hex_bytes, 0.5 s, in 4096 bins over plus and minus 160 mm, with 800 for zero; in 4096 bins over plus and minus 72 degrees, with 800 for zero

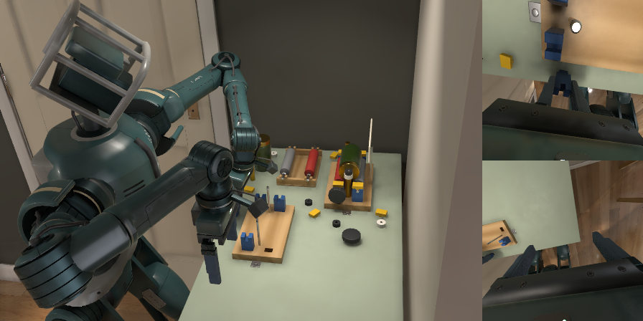R -96 686 762, 0 100 -1, -23 -1 -97, 110. L -96 902 1222, -20 98 6, -32 0 -95, 29. Base. Camera 957, -5 53 85, 100 9 0

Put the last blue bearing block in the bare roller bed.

8008008008008008000008F79E442087F805A69FFF800800800
